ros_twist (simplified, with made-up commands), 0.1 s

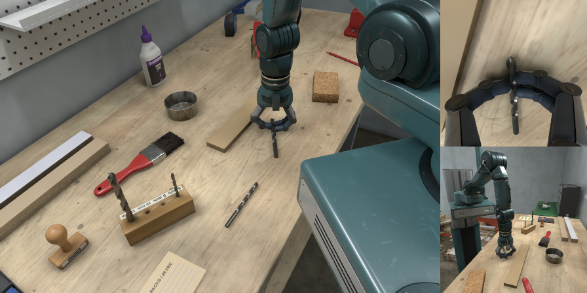R 457 108 -2, 0 0 -100, -26 -97 0, 4, tips 0 -10 107, 10 8 108, -10 8 108. Camera -100 314 494, 73 -10 -68, -20 -98 -8

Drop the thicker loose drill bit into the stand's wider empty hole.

twist: {linear: {x: 0.000, y: 0.010, z: 0.121}, angular: {x: 0.09, y: -0.07, z: 0.09}}
gripper: {position: 0.000}
thumb: {thumb_x: 0.000, thumb_y: 0.000, thumb_z: 0.000}
index: {index_x: 0.000, index_y: 0.000, index_z: 0.000}
middle: {middle_x: 0.000, middle_y: 0.000, middle_z: 0.000}
